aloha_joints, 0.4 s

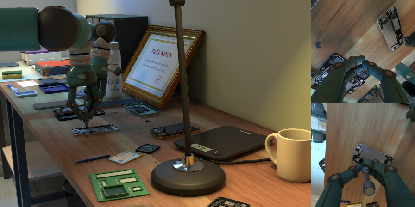R joints 107 50 -78 98 89 -84 54, 514 -85 59, 0 0 -100, 96 30 0, 3, tips 0 -9 145, 12 9 146, -12 13 145. L joints 108 31 -73 51 -78 94 -95, 580 46 55, -29 -12 -95, -70 -65 29, 0, tips 0 6 145, 12 -4 146, -12 -3 146. Torso joints 382. Base. Camera 172 -1256 391, 43 87 -25, 90 -45 -2
[1.879, 0.543, -1.277, 0.885, -1.358, 1.637, -1.662, 0.00, 0.000, 0.006, 0.145, 0.012, -0.004, 0.146, -0.012, -0.003, 0.146, 1.867, 0.880, -1.360, 1.704, 1.547, -1.460, 0.937, 0.02, 0.000, -0.009, 0.145, 0.012, 0.009, 0.146, -0.012, 0.013, 0.145, 0.382, 0.000, 0.000, 0.000]

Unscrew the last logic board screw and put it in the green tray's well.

[1.879, 0.543, -1.277, 0.885, -1.358, 1.637, -1.662, 0.00, 0.000, 0.004, 0.144, 0.012, -0.002, 0.145, -0.012, -0.002, 0.146, 1.873, 0.879, -1.356, 1.703, 1.552, -1.466, 0.938, 0.00, 0.000, 0.005, 0.138, 0.012, 0.004, 0.144, -0.012, -0.004, 0.137, 0.382, 0.000, 0.000, 0.000]
